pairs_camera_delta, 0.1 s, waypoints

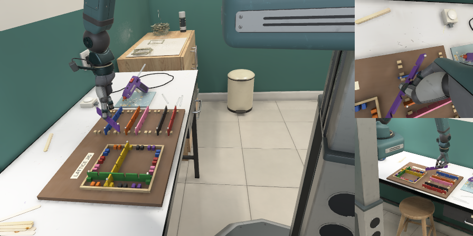R -216 -11 813, 33 94 -8, -31 19 93, 0, tips 37 47 120, 20 46 121, 6 40 64. Base. Camera 1219, -8 -86 -50

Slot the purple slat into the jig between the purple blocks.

position x=+10 y=+6 z=-12 rotation rx=-0.4 ry=-8.3 rz=-4.6 thumb thumb_x=-2 thumb_y=+0 thumb_z=+1 index index_x=+0 index_y=+0 index_z=+0 middle middle_x=+0 middle_y=+0 middle_z=+0 | base forward=+0 left=+0 turn_left=+0.0
